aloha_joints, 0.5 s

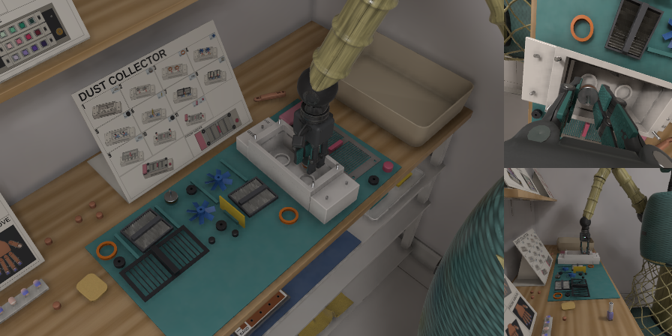R joints 141 -1 8 122 -13 -19 115, 611 -150 99, 0 0 -100, 100 -9 0, 31. Torso joints 643. Base. Camera 83 604 1124, 45 -47 -76, -73 -69 0
[2.458, -0.016, 0.145, 2.132, -0.232, -0.339, 2.004, 0.28, 0.643, 0.000, 0.000, 0.000]

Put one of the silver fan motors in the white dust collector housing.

[2.372, -0.047, 0.125, 2.116, -0.221, -0.256, 2.000, 0.19, 0.643, 0.000, 0.000, 0.000]
